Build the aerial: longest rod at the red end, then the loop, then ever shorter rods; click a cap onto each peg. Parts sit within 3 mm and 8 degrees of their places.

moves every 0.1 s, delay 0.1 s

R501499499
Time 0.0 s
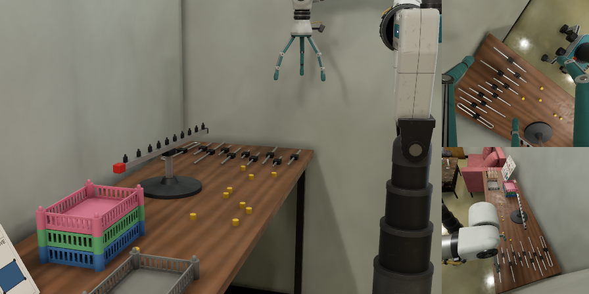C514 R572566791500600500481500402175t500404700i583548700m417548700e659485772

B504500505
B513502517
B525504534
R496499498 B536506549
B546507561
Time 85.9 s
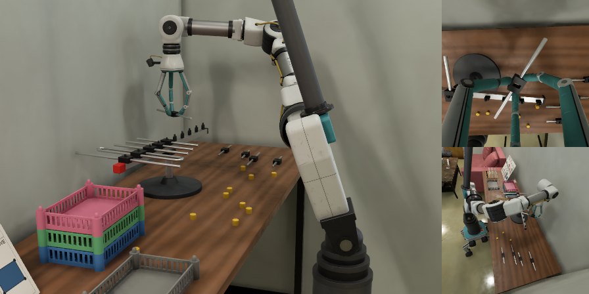C514 R458592747500600501571500570028t500487697i520512699m480512699e547527755

R507496431500475500500
R510505433499477500500
R512513438500480500500
R511520452499487500500t500513496m531489488
R508523468
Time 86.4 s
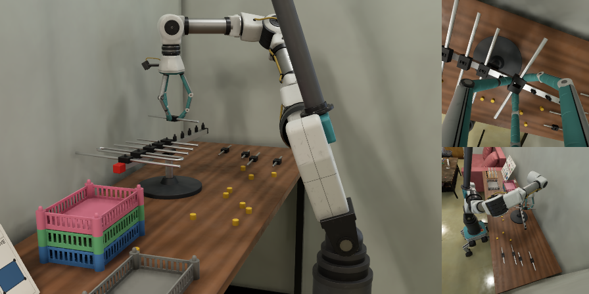C514 R461593721500600501546499589028t500487697i520512699m480512699e545523751

R505518483499497500500
hold
hold
hold
hold
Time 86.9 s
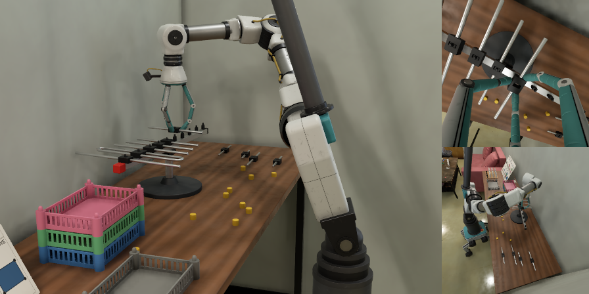C514 R462599715500600500542500591028t500486698i520512699m480512699e544524752

hold
hold
R501499500
R500499500
hold
Rt500512497i468489488m532489488
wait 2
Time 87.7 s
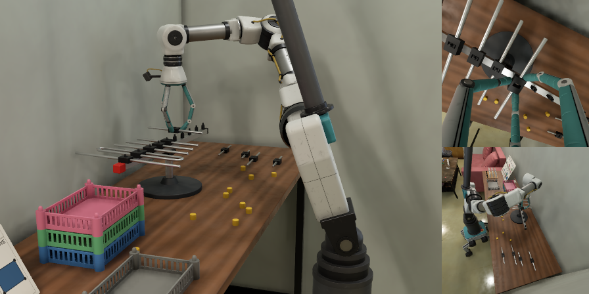C514 R462599715500600500542500591028t500486698i520512699m480512699e544524752

hold
R501499499
R501501498
R501502498
R501504498
R501505499
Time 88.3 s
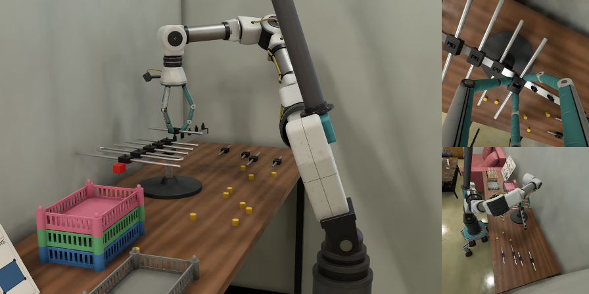C514 R462600715500600500542500591028t500486698i520512699m480512699e544524752

R501506499
R501506499
R501506499t500511496i468490488m533490487
R501507499
R501507499
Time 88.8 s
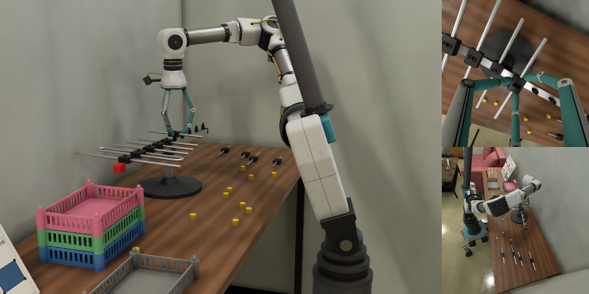C514 R462602715500600500542500591028t500487698i521512699m480512699e544525752

R501507499
R501506498
R501506498
R501505498
hold
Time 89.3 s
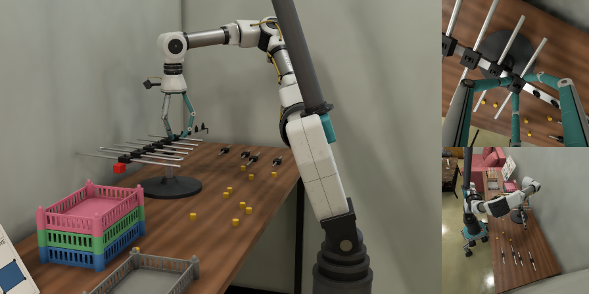C514 R462606715500600500542500591028t500487698i521512699m480512699e543526753

hold
hold
Rt500506498i481494494m519494494
Rt500501500i498499500m502499500
Rt500499500i501500500m499500500
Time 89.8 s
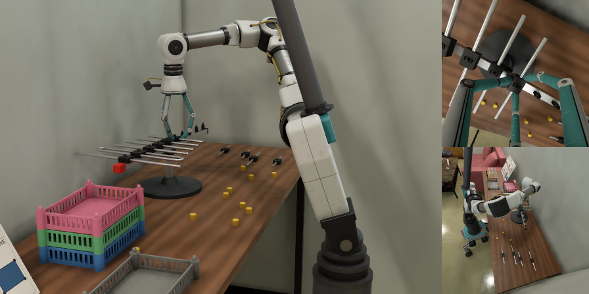C514 R462606715500600500542500591030t500486698i521512699m479512699e543526753

Rt500499500i501501500m499501500
Rt500498500i501501500m499501500
Rt500498500i501501500m498501500
R501499499t500491500i504503500m496503500
Rt500490501m496502500
Ri502501500m499500500
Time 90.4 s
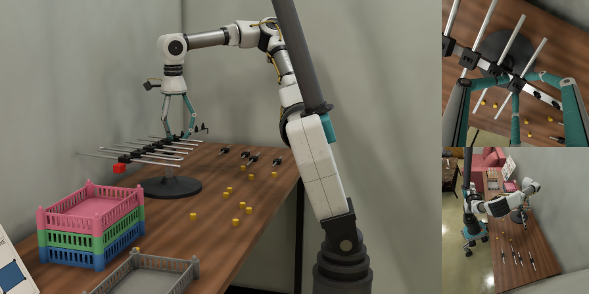C514 R462606715500600500542500591044t500477699i526516699m474516699e543526753

Rt500496501i499499500m502499500
R500498498t500495501i497498500m502498500
R500495498t500495501
R500491498t500494501
R501485498t500494501
R503478501500502500500t500490501i503502500m498502500
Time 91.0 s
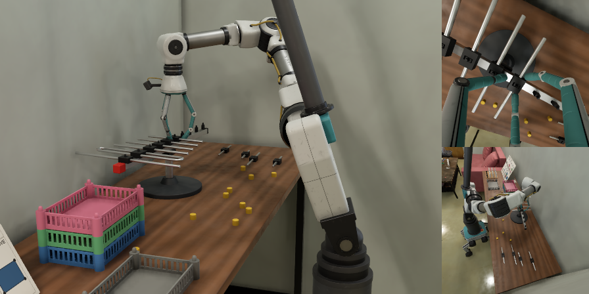C514 R462605715500600500542500591041t500474699i524514699m476514699e543526753

R509470507500506500500
R518470519500514500500t500497500i502501500
R530475532500526500500t500503499
R539485543500535500500
R545495549500541500500e548530524
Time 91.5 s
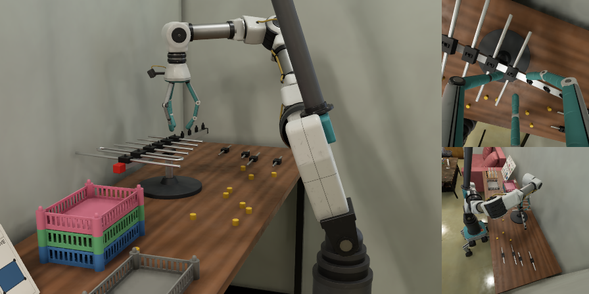C514 R468595722500600500557500582050t500468699i527515699m474515699e554527755

R546503551500544499500
R546509550500545499500
R546513550501545499500
R546515549501544499500e548533512
R545517548501544499500e549525504
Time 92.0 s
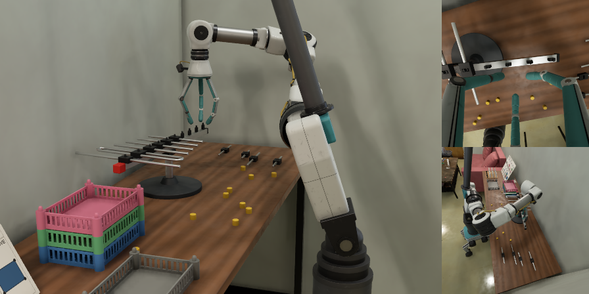C514 R485598742499600499593501536049t500469699i527515699m474515699e574543764

R545519548501544499500e550516497
R545521548501542499500e550511492
R546523549501537499500
R546526550501528499500
R547528551500518499500
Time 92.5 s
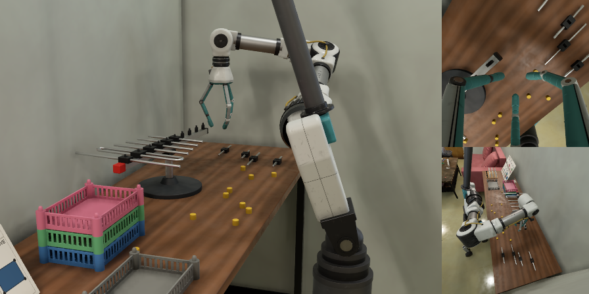C514 R503606761499600500598501480049t500469699i527515699m474515699e594546760

R547531551
R547534551
R545537549501500500500
R543541547
R537542540
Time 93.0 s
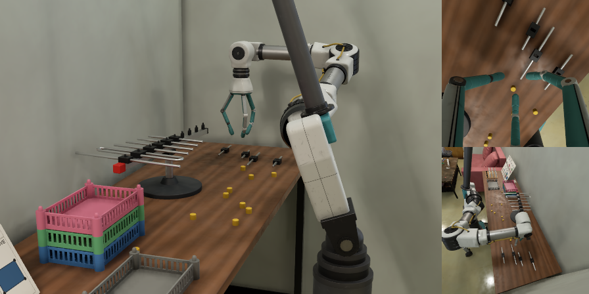C514 R521619782500600499595500470049t500469699i527515699m474515699e608549754

R528538529
R517530517
R509518508
hold
hold
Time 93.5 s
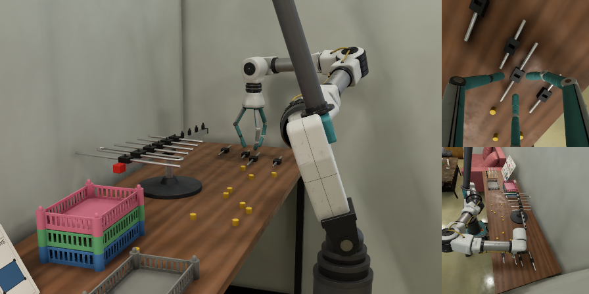C514 R530632791500600500595500470049t500469699i527515699m474515699e611551753

hold
hold
R500506499
R500514499
R500522499
R500525499t500502500i498499500m502499500e496511507
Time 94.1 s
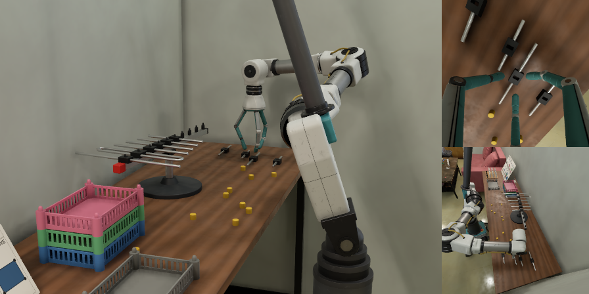C514 R530635792500600500595500470049t500469699i527515699m474515699e611551754

R501522499t500504500i496498500m504498500
R500517499t500504500m503498500
R500510499t500503499i496497499m504497499
Rt500510498i488493497m512493497
Rt500515496i480489494m520489494
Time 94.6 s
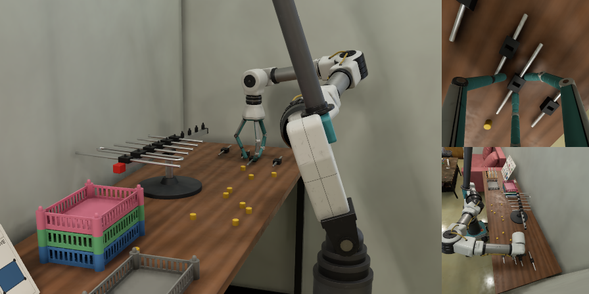C514 R529643792500600500595500470039t500474698i522512699m478512699e611554755

Rt500510497i484492495m516492495
Rt500511497i477490492m523490492
Rt500513496i474488490m526488490
Rt500512496
hold
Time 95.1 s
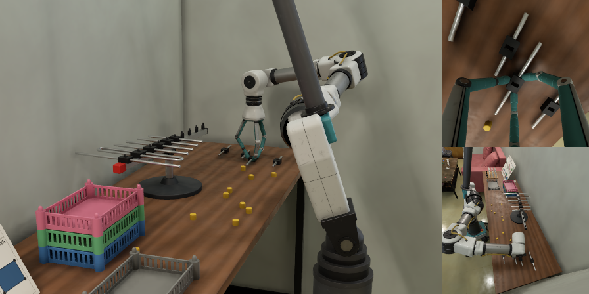C514 R529643792500600500595500470029t500483696i521509698m479509698e611554755

Rm526489490
hold
Ri474489490
hold
R501497499
R500486498
R498472496
R493454490
R487441484500499500500
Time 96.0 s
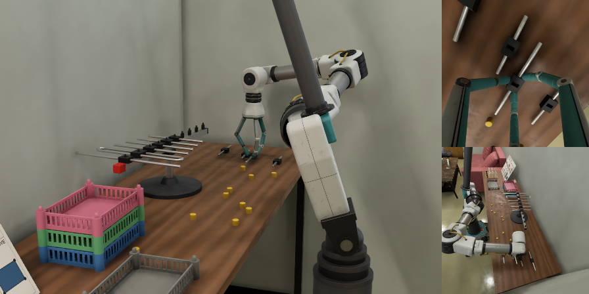C514 R529637791500600500595500470029t500483696i521509698m480509698e611552754

R480438477500495500500e489493504
R476440472500490500500i473490490m527490490
R473447469500484500500
R472453468500479500500
R470459466500475500500
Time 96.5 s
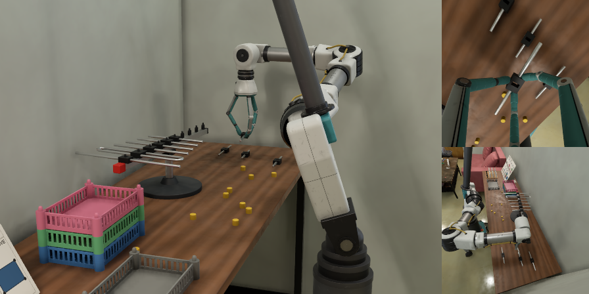C514 R519615781500600501599500484029t500483696i521509698m480509698e606549756

R469463465500474500500
R467466463500474500500e468494512
R466468462499474500500e466489510
R465470461499474500500e464485507
R465472460499474500500e464478503
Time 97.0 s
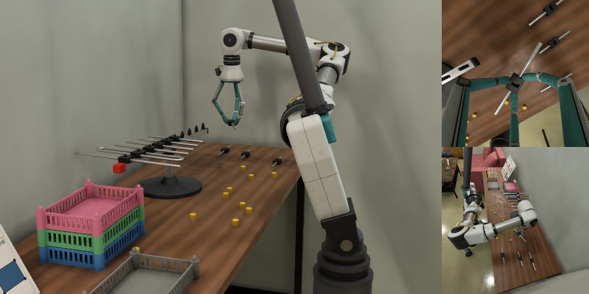C514 R506602767500600500598500519029t500483696i521509698m480509698e594546760

R464475460500474500500e463478501
R463477459500473500500e461478500
R462480458500473501500
R461482457499473501500
R461485457499474501500i472491490m528491490
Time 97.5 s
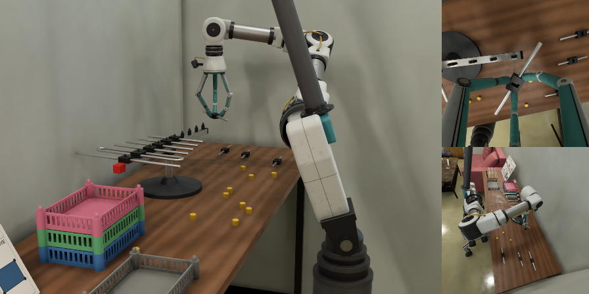C514 R491593752501600501585499553029t500483696i521509698m480509698e579536759

R461487456499474501500
R461492456499474500500
R461496456500474501500
R461504457500474501500
R464512459499475501500e457493494
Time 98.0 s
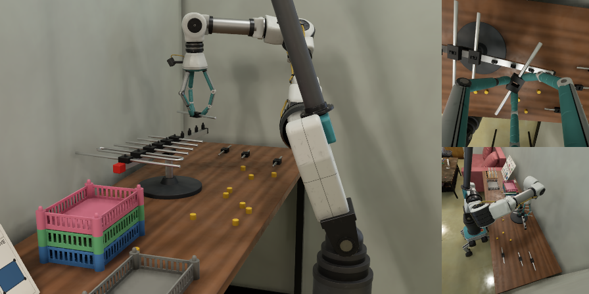C514 R475591735500600501561499579029t500483696i520509698m480509698e562526755

R472520468499481500500e465501499
R482524478499488500500
R491519489t500510497
hold
hold
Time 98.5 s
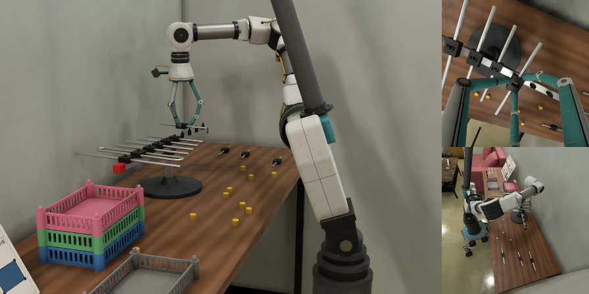C514 R467598727501600500546499589029t500483696i520509698m480509698e553526754

R501500498500500501500
hold
hold
hold
R502500500500498500500
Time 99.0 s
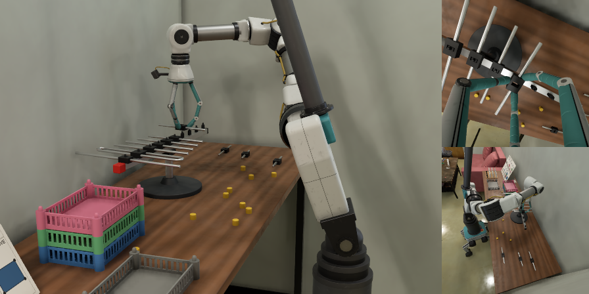C514 R467599727500600500546500589029t500483696i520509698m480509698e553526754

R502501500500496500500
R502503500500496500500i471491490m529491490
R502504499
R501505499
R501506499
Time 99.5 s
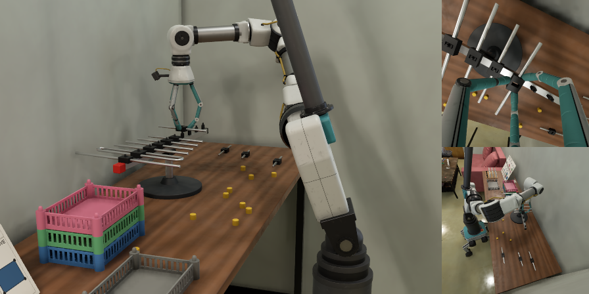C514 R467600727500600500543500590029t500483696i520509698m480510698e553527755

R501506499
R501507499
R501506499
R501507499
R501507499
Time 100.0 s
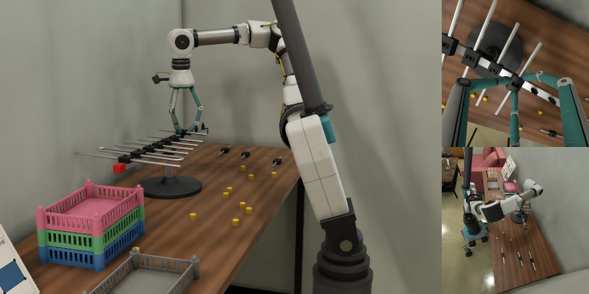C514 R467603727500600500543500590029t500483696i520509698m480510698e553528756

R501507499
R501506498t500509497i470492489m529491489
R501504498
hold
Rt500509498i471492490
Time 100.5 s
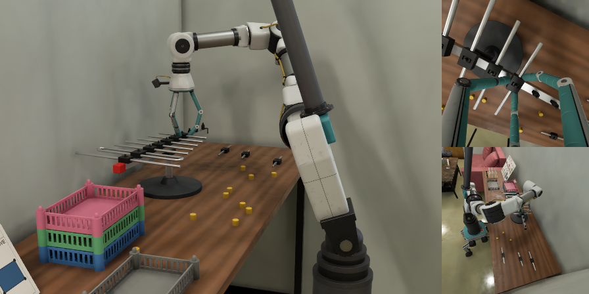C514 R467606727500600500543500590029t500483696i520510698m480510698e552529756

Rm530492489
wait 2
Rt500505498i483495495m517495495
Rt500501500i498499500m502499500
Rt500499500i501500500m499500500
Rt500498500i501501500m499501500
Rt500498500i501501500m499501500
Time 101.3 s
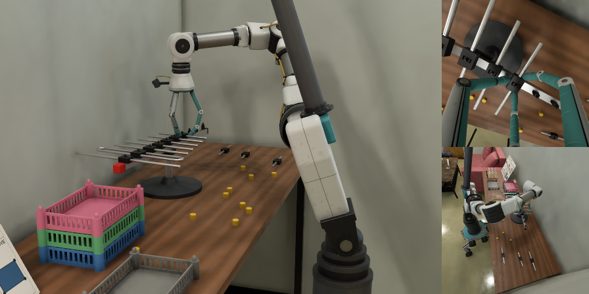C514 R467606727500600500543500590033t500481697i523510699m477510699e552529756

Rt500498500i501501500m499501500
Rt500493501i504504500m496504500
Rt500492502i504504501
Rt500493502i502503501m498503501
Rt500496502
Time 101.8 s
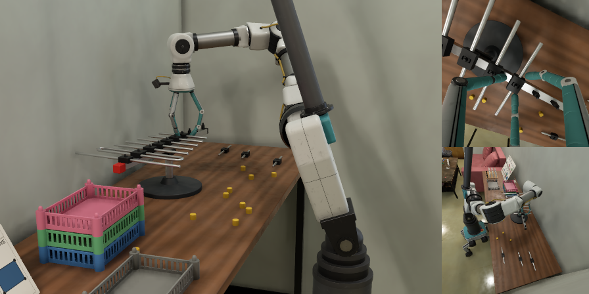C514 R468606727500600500543500590046t500473699i527515699m473515699e552529756

R501497499t500496501
R500495499t500496501
R500491499t500495501
R500485498
R499479501t500494500i501501500m499501500
R496473509t500494500
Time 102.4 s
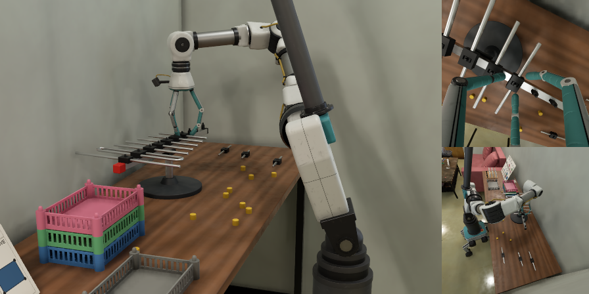C514 R467602727500600500543500590050t500467700i527515700m474515700e553528756

R493473523500503500500t500499500
R489478539500510500500t500502500
R487486551500517500500
R488495558500522500500
R491501561501524500500t500501500
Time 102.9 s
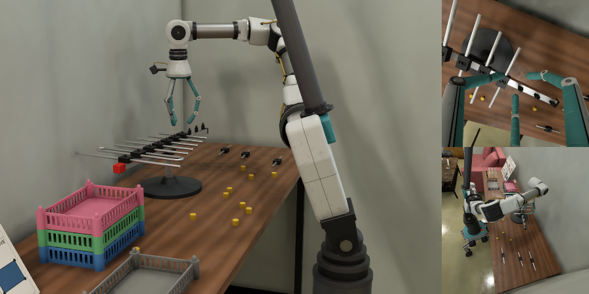C514 R464595740500600499552501585051t500467700i527516700m473516700e552528755

R495507562501524500500
R499510562501525500500
R503513562501524500500
R507515562501525500500
R511517560501524500500
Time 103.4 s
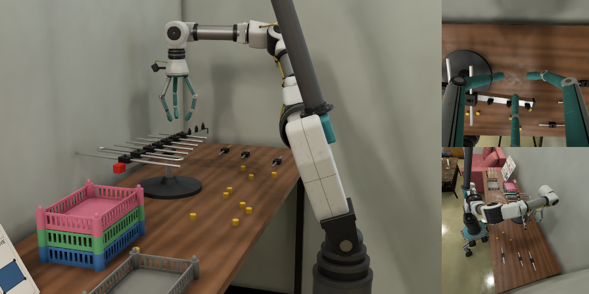C514 R462599764500600499577500563051t500468700i527516700m473516700e552532758

R515518559501525500500
R518520557501525500500
R522520555501525500500
R525522554501524500500
R529522552501524500500
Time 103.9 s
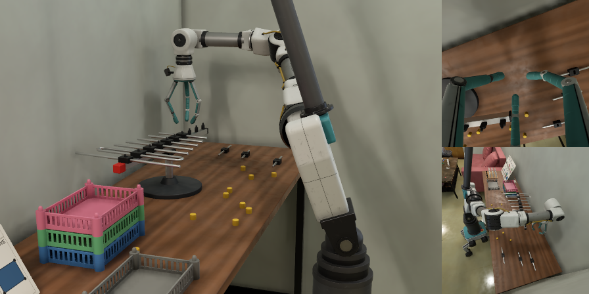C514 R468607788500600499594500534051t500468700i527516700m473516700e556539763

R532523550501524500500
R535524547501524500500
R538524545501525500500
R540525542501525500500
R542526540501525500500
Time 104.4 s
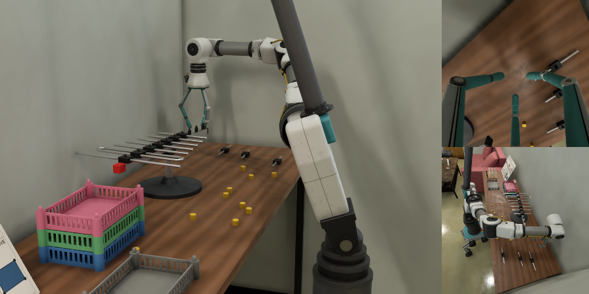C514 R481617807500600500600500501051t500468700i527516700m473516700e563547767

R544527537501523500500
R545528534500521499500
R542528528500517499500
R535526520
R525520512
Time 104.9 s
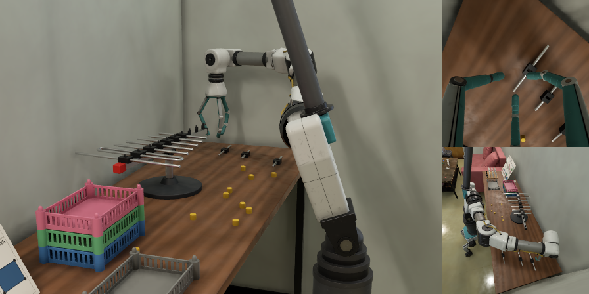C514 R498628822500600499596500472051t500468700i527516700m473516700e572554769

R514512505
hold
R503501499501500500500
R502499498
hold
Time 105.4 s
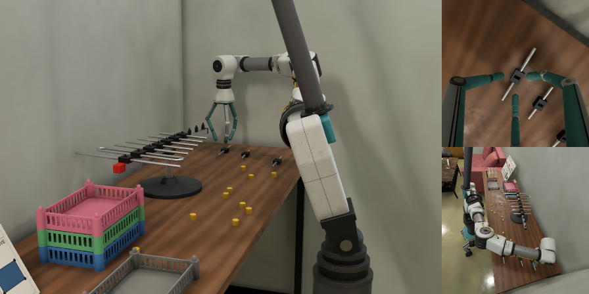C514 R502633824500600500595500470051t500468700i527516700m473516700e574555769

hold
hold
R501506499
R501514500
R501523500
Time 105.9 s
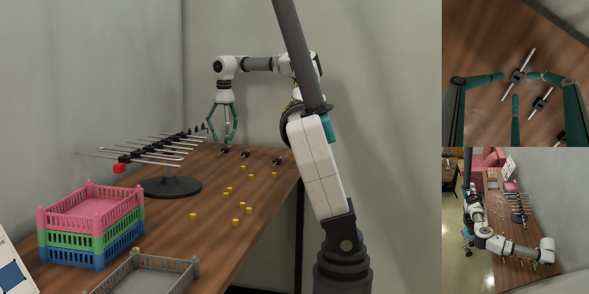C514 R502634824500600500595500470051t500468700i527516700m473516700e575556769

R501526499t500503500i498498500m503499500
R502522499t500503499i496498499m504498499
R502516498t500510498i487493497m513492497
R501509498t500502500i498499500m501499500
R501504498t500507499i492495498m509495498
